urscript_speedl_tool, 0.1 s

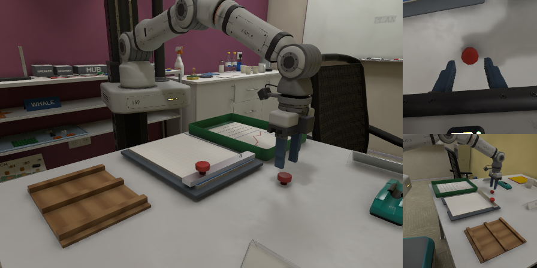R 204 254 567, 0 100 0, 77 0 64, 46. Base. Camera 318, 0 32 95, 100 -1 0

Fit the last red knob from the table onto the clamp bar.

speedl(in_tool([0.002, -0.003, 0.073, 0.00, 0.00, 0.00]), a=5)
rq_move(148)
set_base([0.000, 0.000, 0.00])
